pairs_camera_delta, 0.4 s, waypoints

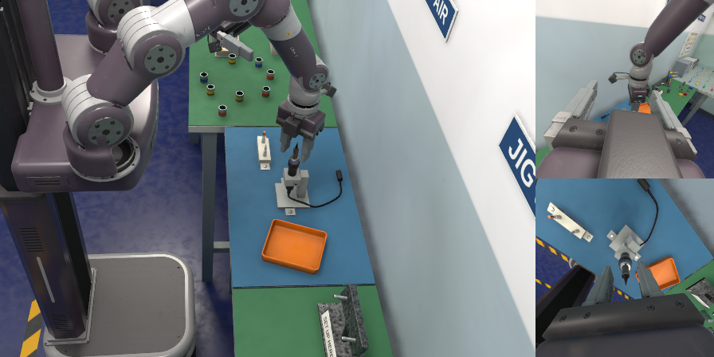R 64 -64 1323, -9 68 73, 83 45 -33, 43. L -9 -300 1271, 76 56 -33, -64 59 -49, 94. Base. Camera 1077, 9 -68 -73

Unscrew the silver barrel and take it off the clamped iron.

R: position x=+0 y=+3 z=+3 rotation rx=+0.0 ry=-0.1 rz=-0.1 grip=-3 | L: position x=+0 y=+0 z=+0 | base forward=+0 left=+0 turn_left=+0.0
